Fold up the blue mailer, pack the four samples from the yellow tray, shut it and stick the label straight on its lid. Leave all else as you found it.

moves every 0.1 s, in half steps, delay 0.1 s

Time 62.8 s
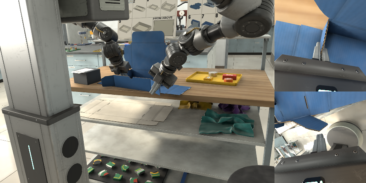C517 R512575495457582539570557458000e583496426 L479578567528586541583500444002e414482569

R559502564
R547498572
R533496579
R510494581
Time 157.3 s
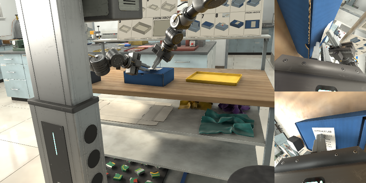C517 R518562569450582528571558460000e576473500 L511559552577539551521410537006e405531550

hold
L497500500e501496506
L484498484
R500504497 L466494472
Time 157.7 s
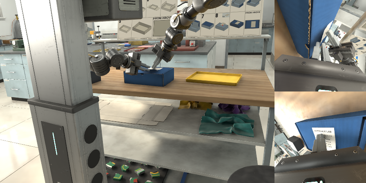C517 R518562569450582528571558460000e576473500 L511559552577539551521410537006e405530550

R495492491 L443486478
R488478477 L424478497e427500494
R468476445 L411472519e404488506
R454486418 L402468536
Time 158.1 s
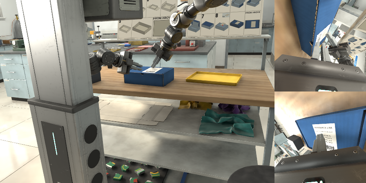C517 R516559566450582528571557460000e578472499 L499556549577540551522410538006e396531548

R459508427 L398466545501500498500
R480520462 L399464546
R495524491 L401466547e397430542
R498518499 L408468545e405424538
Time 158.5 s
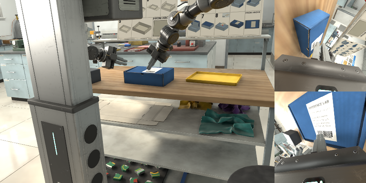C517 R510561554450582528572557460000e582474494 L478549557577539551521410537006e375524553

R500512500 L439480527e438448524
hold
R501508498
hold
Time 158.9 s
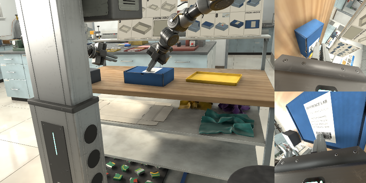C517 R510562554450582528571558460000e581475494 L468545562577539551521410537006e362513559

hold
hold
hold
hold
L502502501
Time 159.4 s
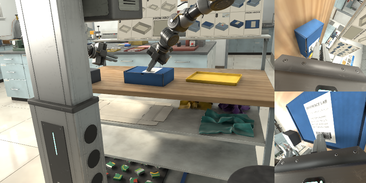C517 R510562554450582528571558460000e581475493 L468545562577539551521410537006e362513558

L500502503
hold
hold
hold
R503492505
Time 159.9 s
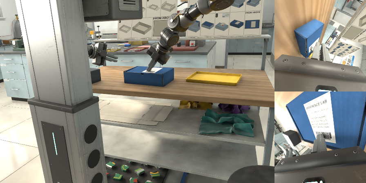C517 R510562554450582528571558460000e581475493 L468545562577539551521410537006e362513559

R508480515
R518478531
R522490539
R518504531
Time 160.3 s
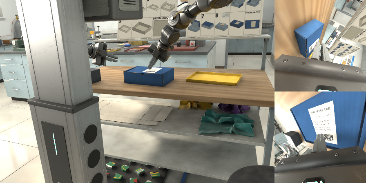C517 R512559558450582528571557460000e581473495 L468545562577539551521410537006e362513559

R510512516
R502516504
R500514500
R501510498
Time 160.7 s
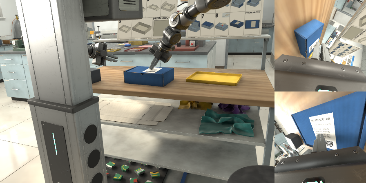C517 R514561562450582528571557460000e579474496 L468545562577539551521410537006e362513559

R502504501
R507492511
R516480524
R529480550 L502500501
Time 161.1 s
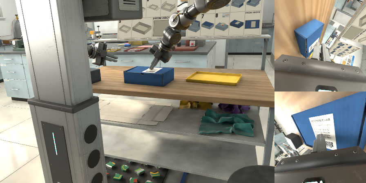C517 R515561563450582528571557460000e579474497 L468545562577539551521410537006e362513559

R536488564
R526502550
R514512524
R502516504
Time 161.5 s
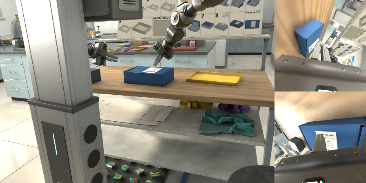C517 R520560573450582528571557460000e575472502 L468545563577539551521410537006e362513559

R501514498
R501510498
R500508500
hold
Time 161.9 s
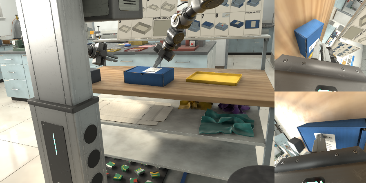C517 R520561573450582528571558460000e574473502 L468545562577539551521410537006e362513559

hold
R515464489500502500540e523468491 L502500501500500500540
R533426476500502500540 L500500500500500500540
R566420456500500500540 L500500500500500500540
R586450434500498500540 L500500497500500500534
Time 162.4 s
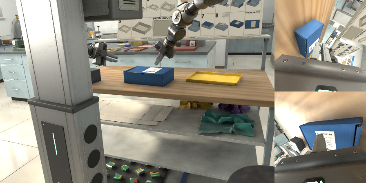C517 R523555571450582529571557460005e579468499 L468545563577539551521410537016e362513559

R604466422500500500531
R605470424
R604470425
R596472429
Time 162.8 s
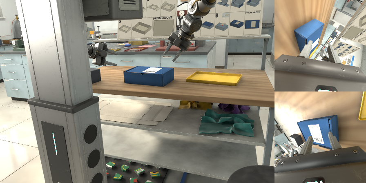C517 R542546557450582529571558460050e593460483 L468545562577539551521410537050e362513559

R562482453
R524492481
hold
hold
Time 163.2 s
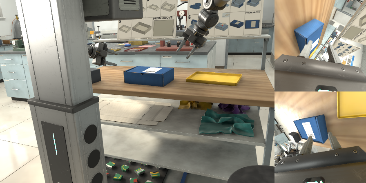C517 R555542547450582529571558460050e599457471 L468545562577539551521410537050e362513559

hold
R501500498
hold
R503500497 L500498497
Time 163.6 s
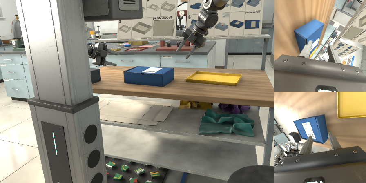C517 R555542548450582529571558460050e599457472 L468545562577539551521410537050e362513559

Re500490503 L500498497
hold
R500500500
hold
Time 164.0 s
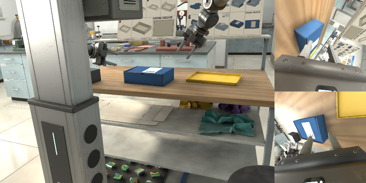C517 R555542547450582529571557460050e599455472 L468545562577539551521410537050e362513558

hold
hold
hold
hold
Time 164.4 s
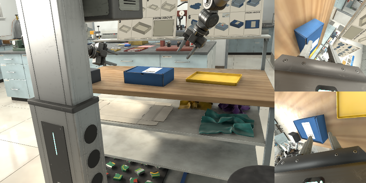C517 R555542547450582529571558460050e599455472 L468545562577539551521410537050e362513558

hold
hold
hold
hold
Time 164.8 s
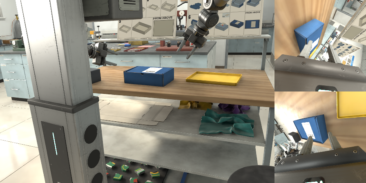C517 R555542547450582529571558460050e599455472 L468545562577539551521410537050e362513558

done
